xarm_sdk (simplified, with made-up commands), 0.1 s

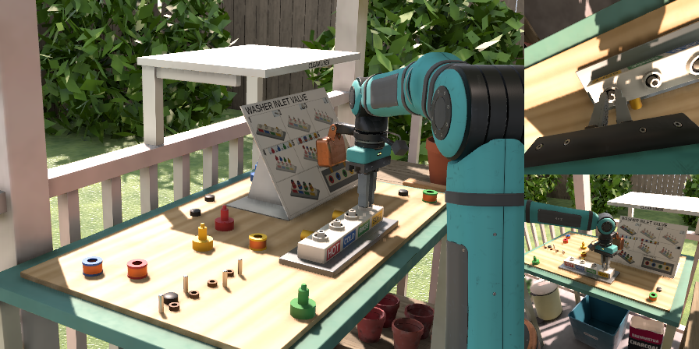R 673 -288 76, -1 0 -100, -34 94 0, 13. Base. Camera -384 609 517, 83 -49 -27, -51 -86 2
arm.set_servo_cartesian([673.0, -288.0, 76.3, 179.8, -0.3, -160.0])
arm.set_gripper_position(102)
base.move(0.0, 0.0, 0.0)

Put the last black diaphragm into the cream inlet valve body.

arm.set_servo_cartesian([673.4, -287.6, 75.9, 179.8, -0.4, -160.0])
arm.set_gripper_position(187)
base.move(0.0, 0.1, 0.0)
